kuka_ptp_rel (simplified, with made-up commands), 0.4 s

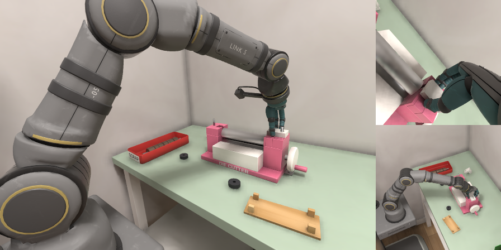R joints 27 26 1 84 18 37 -35, 566 -192 129, -2 -5 -100, 100 -4 -2, 29, tips 13 16 105, 17 57 105, 3 58 106. Torso joints 499. Base. Camera 21 -308 313, 74 62 -28, 62 -78 -8

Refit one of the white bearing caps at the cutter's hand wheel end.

PTP_REL {A1 -0.28, A2 -0.78, A3 -0.38, A4 -1.34, A5 -0.51, A6 2.04, A7 0.85}
GRIP(41.9)
SET_thumb({thumb_x -0.1, thumb_y -7.2, thumb_z 0.3})
SET_index({index_x 0.1, index_y 9.4, index_z 0.0})
SET_middle({middle_x -0.1, middle_y 10.7, middle_z 0.0})
